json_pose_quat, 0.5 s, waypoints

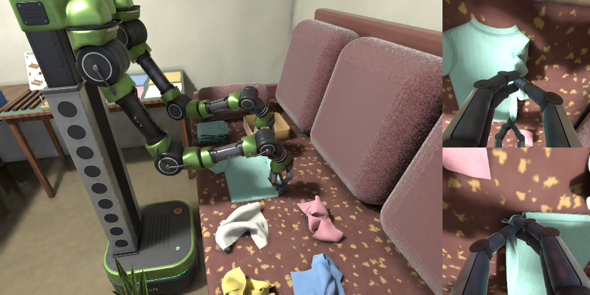R 626 -279 736, 1 0 -100, -99 -16 -1, 0, tips 0 -8 146, 12 4 147, -12 5 146. L 622 -46 802, 0 0 -100, 100 2 0, 0, tips 0 6 145, 12 -3 146, -12 -1 146. Base. Camera 322 -1043 1454, 9 83 -55, 99 -14 -5
{"right": {"position": [0.626, -0.279, 0.736], "rotation": [0.002, -0.760, 0.650, -0.002], "gripper": 0.000, "thumb": [0.000, -0.008, 0.146], "index": [0.012, 0.004, 0.147], "middle": [-0.012, 0.005, 0.146]}, "left": {"position": [0.622, -0.046, 0.802], "rotation": [0.001, 0.701, 0.714, 0.001], "gripper": 0.000, "thumb": [0.000, 0.006, 0.145], "index": [0.012, -0.003, 0.146], "middle": [-0.012, -0.001, 0.146]}, "base": [0.000, 0.000, 0.000]}

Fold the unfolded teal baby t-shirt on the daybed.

{"right": {"position": [0.622, -0.279, 0.737], "rotation": [0.035, -0.759, 0.649, -0.039], "thumb": [0.000, 0.020, 0.129], "index": [0.012, -0.016, 0.135], "middle": [-0.012, -0.015, 0.135]}, "left": {"position": [0.599, -0.047, 0.795], "rotation": [0.035, 0.703, 0.710, 0.035], "thumb": [0.000, -0.019, 0.130], "index": [0.012, 0.016, 0.135], "middle": [-0.012, 0.017, 0.135]}}
